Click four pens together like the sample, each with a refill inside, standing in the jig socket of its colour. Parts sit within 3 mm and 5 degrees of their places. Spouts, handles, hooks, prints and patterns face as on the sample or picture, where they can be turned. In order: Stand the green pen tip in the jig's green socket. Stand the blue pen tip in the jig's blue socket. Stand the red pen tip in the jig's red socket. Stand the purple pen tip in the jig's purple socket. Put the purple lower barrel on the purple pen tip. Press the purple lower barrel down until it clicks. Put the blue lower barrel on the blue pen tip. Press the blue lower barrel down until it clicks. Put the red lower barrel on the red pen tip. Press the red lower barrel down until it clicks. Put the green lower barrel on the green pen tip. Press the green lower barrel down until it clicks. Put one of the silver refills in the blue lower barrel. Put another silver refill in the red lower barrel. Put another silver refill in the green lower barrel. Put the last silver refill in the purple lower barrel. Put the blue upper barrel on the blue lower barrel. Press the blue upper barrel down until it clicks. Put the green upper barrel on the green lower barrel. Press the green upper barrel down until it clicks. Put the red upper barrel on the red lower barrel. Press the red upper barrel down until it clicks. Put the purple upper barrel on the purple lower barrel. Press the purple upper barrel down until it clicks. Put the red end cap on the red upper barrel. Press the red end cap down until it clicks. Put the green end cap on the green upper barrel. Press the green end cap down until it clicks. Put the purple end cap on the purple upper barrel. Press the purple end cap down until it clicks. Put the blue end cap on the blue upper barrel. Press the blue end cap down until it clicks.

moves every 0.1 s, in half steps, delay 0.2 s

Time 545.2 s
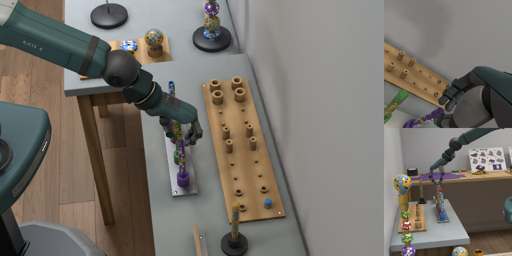C547 R487765488500600500599500487014t515532624i524561625m507561625e375684498

Rt500505500i500495500m500495500
Rt500504500i500495500m500495500
Rt500501500i500495500m500499500
Rt500499500i500495500
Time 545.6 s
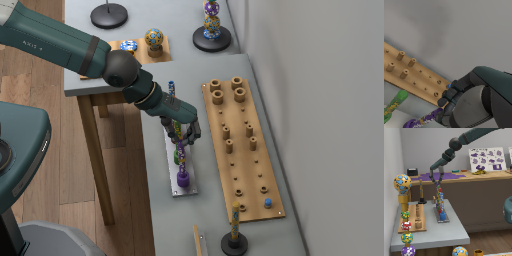C547 R487765488500600500599500487005t515537625i524556625m507556626e375684498

Rt500505498i499499499m499497498
Rt501509497i499498499m499495498
Rt500508498i499500499
hold
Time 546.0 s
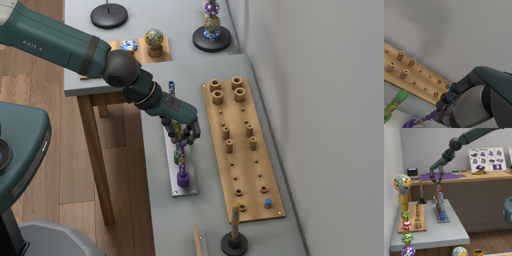C547 R487765488500600500599500487001t515538624i524552625m506556625e375684498

R500508500t500504499i500499499
R498516500t500504499m500498499
R496524500t500502499
R496532500
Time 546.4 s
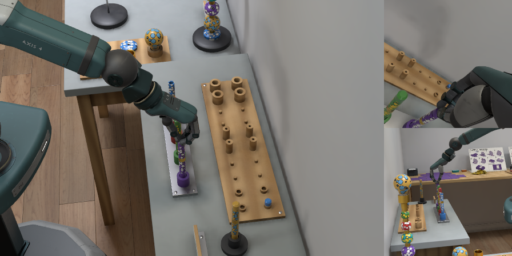C547 R487765488500600500599500487000t516543623i524553625m506552624e375684498

R496536500m500499500
R496542500
hold
R498542500
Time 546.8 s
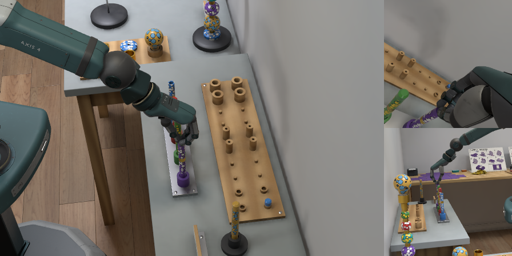C547 R487765488502600500599498487000t516544622i524554625m506552624e375684498

hold
hold
R498530498t500502500i498495499m500499500
R500520498
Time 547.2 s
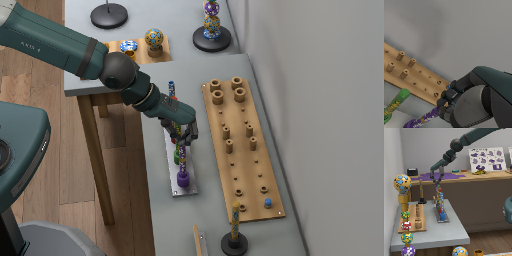C547 R487766488502600500599498487000t516545622i525556625m506551624e375684498

R502512496t500504499i498494498m500498499
R502506498t500505499i498493498
R500502498
R500500498
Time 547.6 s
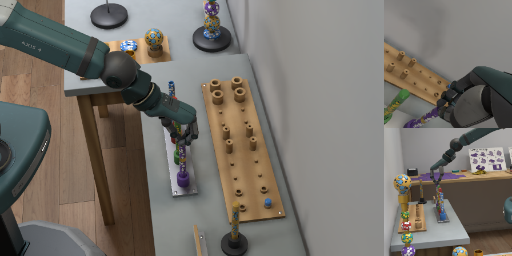C547 R487765488501600500599499487000t516544622i524555625m506551624e375684498

R500500498t500501500i499497499m500501500
Rt500494501i500503500m501506501
Rt499489502i500506500m501509502
Rt499489502i500506500m501508502
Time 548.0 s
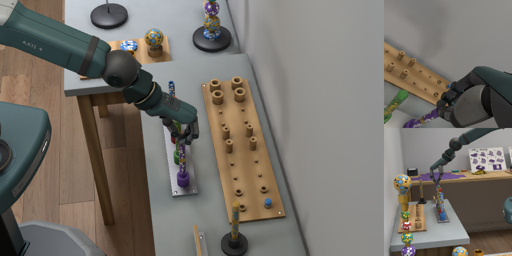C547 R487765488500600500599500487000t516544623i524554625m506551624e375684498

Ri500505500m500508502
Rm500506501
Rm500505501
Rm500501500
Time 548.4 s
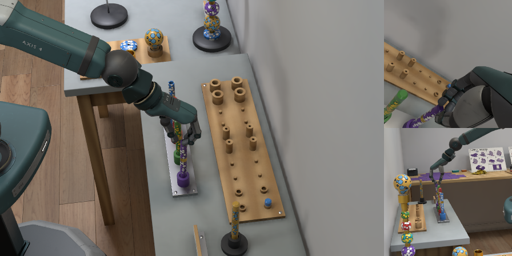C547 R487765487500600500599500487012t515534625i524561625m506560625e375684498

R500506500i500499500m500499500
R500510500m500498500
R500512500
R500512500
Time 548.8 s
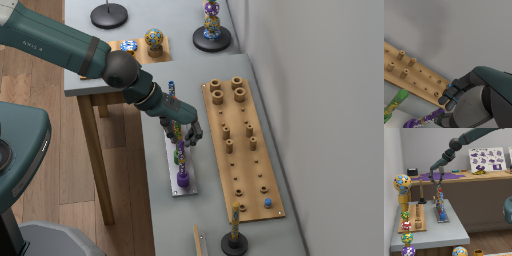C547 R487766487500600500599500487014t515533625i524561625m506562626e376684498

R500508500
hold
hold
Rt500506500i500495500m500494500
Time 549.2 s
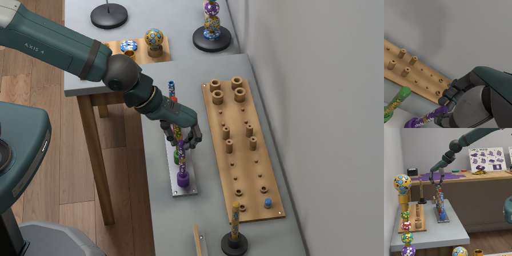C547 R487768488500600500599500487013t515533625i524561625m506561626e376684498

hold
Rt500502500i500495500m500497500
Rt501505498i499499499m500498498
Rt501510496i499497498m500496497
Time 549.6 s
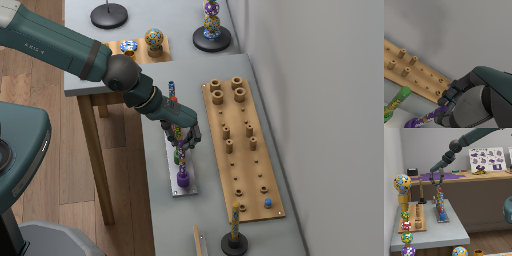C547 R487768488500600500599500487009t515534626i524558626m506558627e376684498

Rt502515495i499496498m500494497
R500496500i499494498
R500490500t501513496
R500486500m499493497
